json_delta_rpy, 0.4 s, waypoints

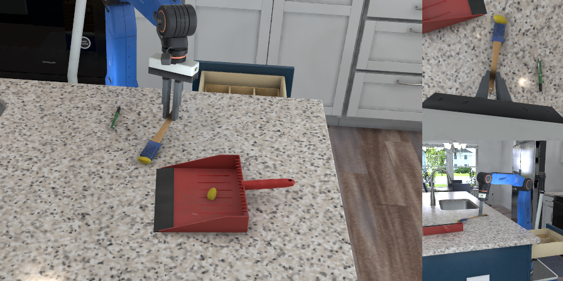R 503 -550 971, -4 -11 -99, -95 31 0, 16. Camera 660 -1980 1849, -2 83 -56, 100 6 5

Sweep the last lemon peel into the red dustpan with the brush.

{"arm": {"position": {"x": -47.8, "y": -8.2, "z": 0.9}, "rotation": {"roll": -0.1, "pitch": -0.4, "yaw": 15.5}, "grip": 0.00}}
